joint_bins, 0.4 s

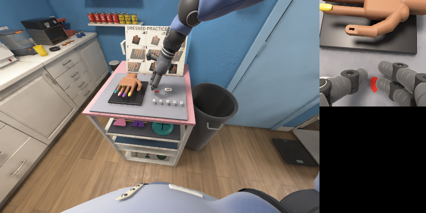R joints 132 28 -120 123 -39 22 -165, 624 50 65, 3 38 -93, 100 -7 0, 14, tips 0 -19 176, 15 17 178, -15 16 178. Torso joints 476. Camera 134 -1 430, 67 2 -74, 3 -100 0

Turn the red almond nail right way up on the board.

126 128 127 129 128 125 128 1 128 132 128 128 124 128 128 123 128 128
